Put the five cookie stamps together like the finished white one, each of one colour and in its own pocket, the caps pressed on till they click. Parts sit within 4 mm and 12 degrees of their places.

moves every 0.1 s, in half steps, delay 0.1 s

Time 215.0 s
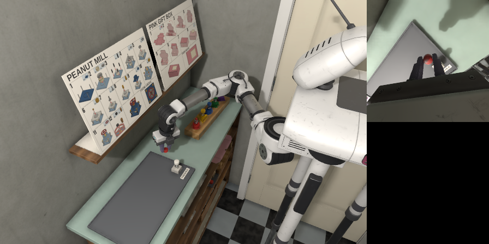C540 R486728478492599513586500551024e564663518

R557484588
R557486588
R558486589
R559488588
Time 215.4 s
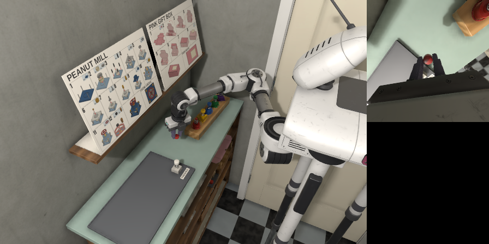C540 R498724497492599513586500551024e585662522

R559490588
R558492589
R557494588
R554498582
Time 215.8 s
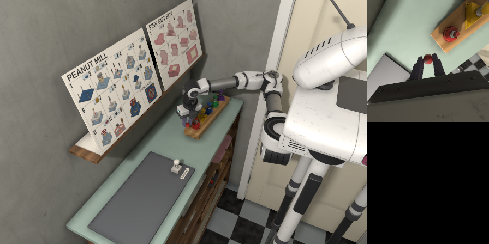C540 R511722516492599513586500551024e603663521

R550502575
R540506560
R528508544
R515506524
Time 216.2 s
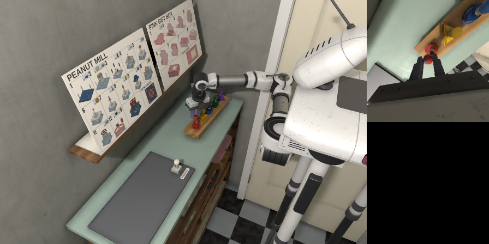C540 R520723531492599513586500551024e615665520

hold
hold
hold
R500508500
R500516500
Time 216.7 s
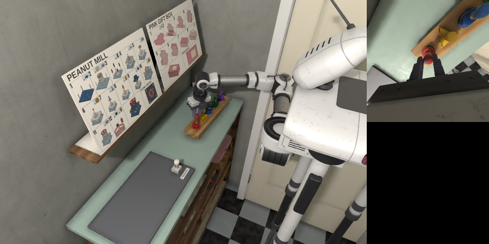C540 R521723533492599513586500551024e616666519

R498516501
R500512500
R500510500
R500508500
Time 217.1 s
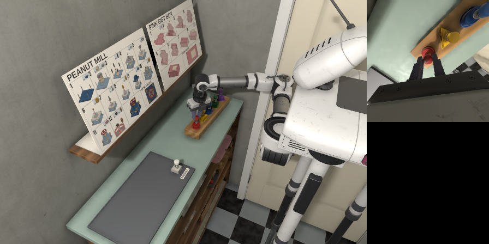C540 R521726533492599513586500551024e616667519

hold
R500502500
hold
hold
R500502500500500500511
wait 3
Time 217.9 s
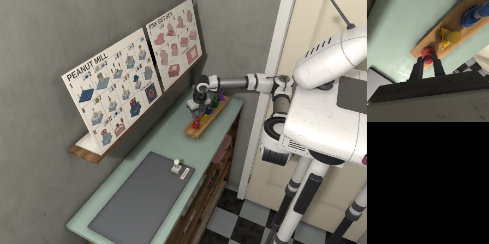C540 R521727533492599513586500551024e616668520

hold
hold
R500490500
R500474500
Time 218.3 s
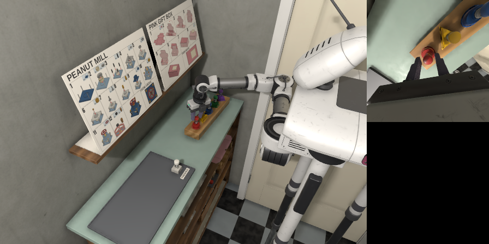C540 R521727533492599513586500551035e616668520

R500470500497504499500
R500482500494512497500
R499494498490520494500
R501500497488524495500
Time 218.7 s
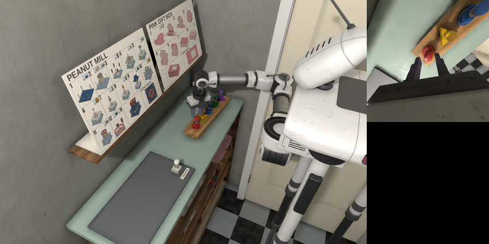C540 R521722533494599511589500545035e615666519

R501500497486524496500
R502502499485524494500
R500502500488518495500
R500502500495510498500
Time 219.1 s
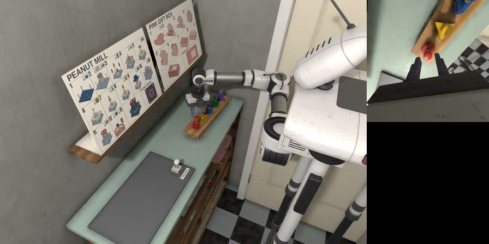C540 R521723532499600501596500529035e612665520

hold
hold
R500500500500498500465
hold
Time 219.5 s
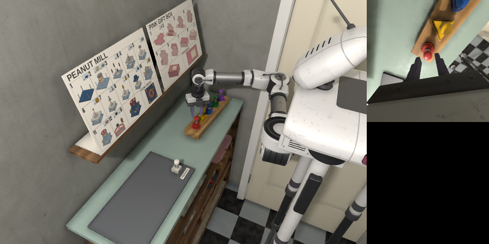C540 R522723532500600500596500526035e612666520

hold
hold
hold
hold
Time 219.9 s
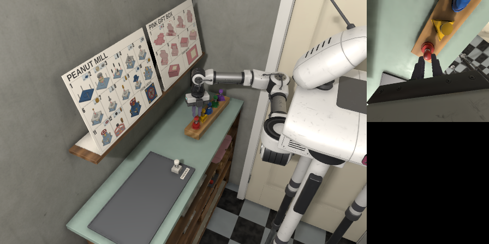C540 R522723532500600500596500527011e611666520

hold
hold
R500504500
R500510500
R500516500
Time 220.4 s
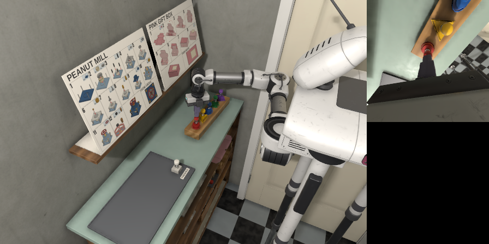C540 R522723532500600500596500527000e612666520

R500518500
R499516498
R499522498
R500528500
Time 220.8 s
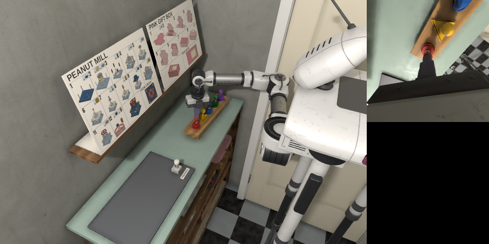C540 R522725532499600500596501527000e612667521

R500534500
R500534500
hold
hold
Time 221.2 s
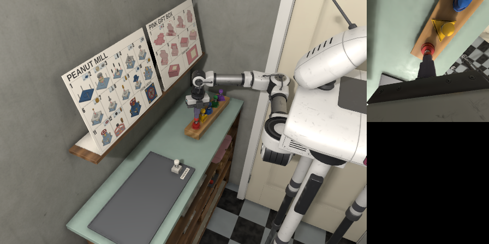C540 R522725532499600501596501527000e612667521

R500514500
R501496502499502498500
R506478511500506500500
R516466525501512502500
R529474550501522502500
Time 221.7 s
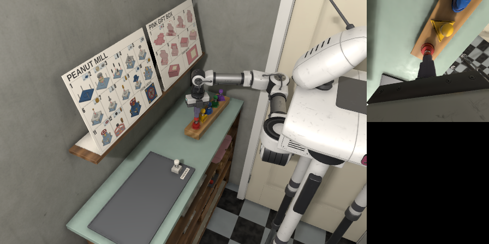C540 R522723533500600500597500525000e612666520

R539492568500530500500
R537510564499528498500
R527520547499522498500
R515520524500512500500
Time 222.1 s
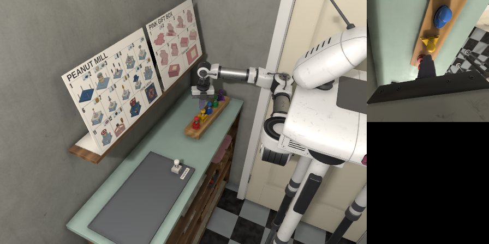C540 R529721545500600500600500507000e616665519

R505518509
R501518502
R499518498500500500500
R499518498
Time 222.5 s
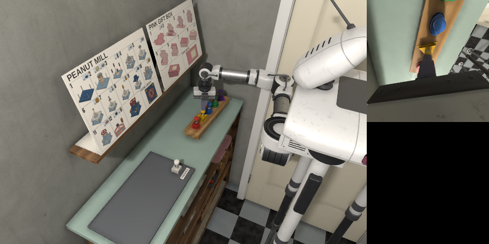C540 R531725549499600500600501501000e617667519

R500526500
R500530500
R500534500
hold
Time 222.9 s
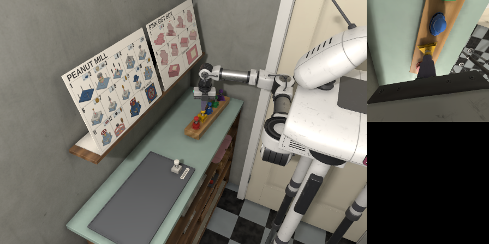C540 R531725549499600501600501501000e617667519

R499534498
hold
hold
R500514500
R501496502
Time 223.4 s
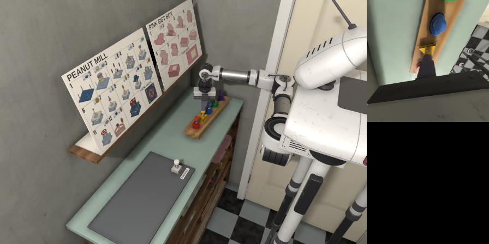C540 R531725549499600501600501501000e617668519

R506480511500502500500
R515466524501504502500
R529474546500508500500
R540492565500510500500
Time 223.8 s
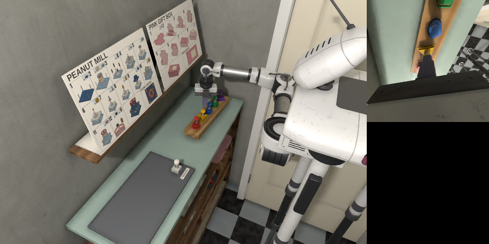C540 R533720552499600500600501499000e618666519

R538508561500510500500
R529518546499508498500
R515522524
R504520507
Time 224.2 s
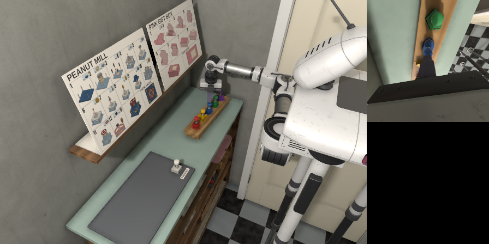C540 R540723564500600500600500492000e619667519

R500518500
R500516500
R500520500
R500526500
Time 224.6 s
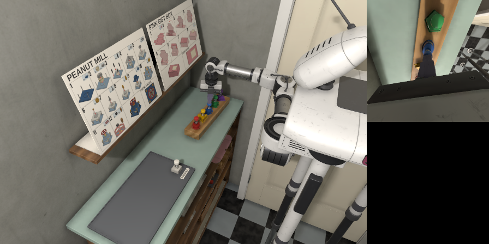C540 R540725564499600500600501492000e619668519

R500532500
R500536500
hold
hold
R500516500497500499500
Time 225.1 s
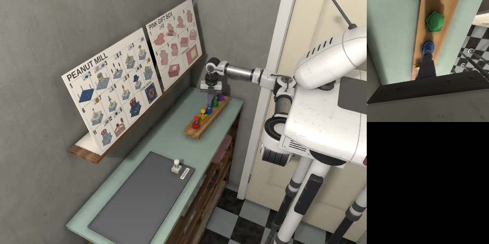C540 R540725564499600501600501492000e619669519

R501496502
R507478512500502500500
R514464526503504501500
R531472549501508502500
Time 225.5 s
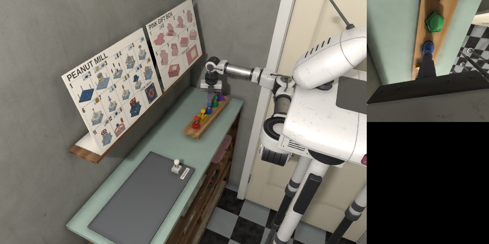C540 R541723565499600500600501492000e619668519

R542492568498510501500
R541512567497510499500
R528522548499508498500
R514522526
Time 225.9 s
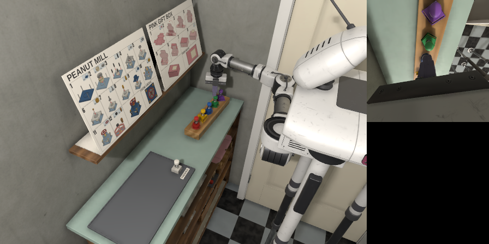C540 R549721578499600499599501485000e618668519

R505518509
R501516502
R500518500
R499518498
